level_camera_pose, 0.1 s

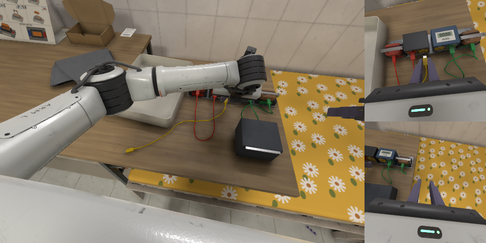R 442 342 273, 12 77 63, 98 0 -19, 28. L 169 437 415, 8 86 51, 98 1 -18, 16. Base. Head 11 54. Camera 491, 0 81 58, 100 0 0
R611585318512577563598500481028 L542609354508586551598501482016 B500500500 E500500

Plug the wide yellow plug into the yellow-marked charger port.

L542610355509586551598500483000
